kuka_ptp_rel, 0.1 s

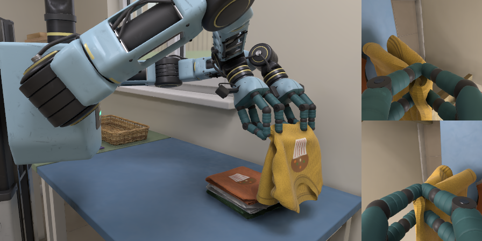R joints 126 16 -121 97 -82 101 139, 487 -169 238, 20 -61 -76, -24 72 -65, 0, tips 18 -5 131, 19 5 132, -19 8 130, -19 -10 130. L joints 89 1 -76 49 -82 64 -27, 615 -125 230, 20 -62 -76, 24 -72 65, 0, tips 19 5 131, 19 -4 132, -19 -10 130, -19 9 130. Torso joints 638. Base. Camera 123 -717 392, 27 94 -21, 96 -28 1

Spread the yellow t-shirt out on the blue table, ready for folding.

L: PTP_REL {A1 0.00, A2 -0.04, A3 0.00, A4 -0.06, A5 0.01, A6 0.00, A7 -0.03}
